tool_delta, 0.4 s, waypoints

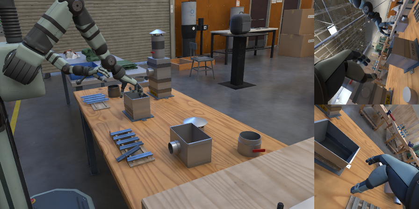R -146 362 1139, -5 100 5, 96 3 26, 81, tips 13 -8 104, 20 86 105, 5 89 105, -9 34 55. L -322 339 1421, 80 60 -4, -51 70 50, 35, tips 13 -16 105, 20 -63 105, 6 -63 105, -9 -34 55. Base. Camera 521, -1 34 94, 100 4 0

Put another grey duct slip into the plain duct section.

R546475477517518514468t500520501i500482501m500483500r500500500 L497536508481519516497t500498500i500502500m499500500r501500500 B500500500
